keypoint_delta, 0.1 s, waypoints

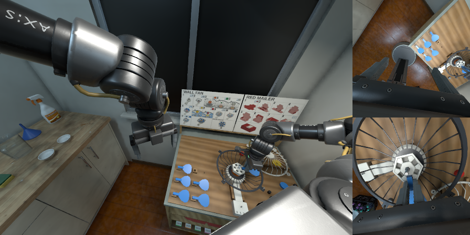R 403 652 343, 1 100 -2, 18 2 98, 11. L -67 335 245, 0 100 0, 93 0 37, 110. Base. Head -22 39. Camera 1638, 0 63 78, 100 0 0

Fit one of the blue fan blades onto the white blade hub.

R500501500498499489502499510 L500500500 B500500499 E496502
